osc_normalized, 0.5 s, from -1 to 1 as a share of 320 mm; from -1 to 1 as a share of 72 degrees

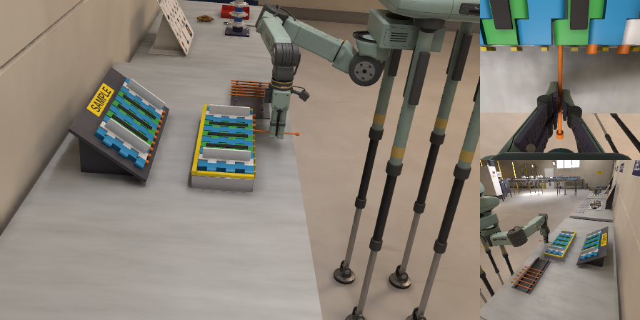R 541 276 48, 0 1 -100, -2 -100 0, 4. Base. Camera 717 1834 769, -4 -88 -47, -100 1 7

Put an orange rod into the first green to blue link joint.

[0.119, -0.001, 0.000, 0.000, 0.000, 0.000, 1.00, 0.000, 0.000, 0.000]
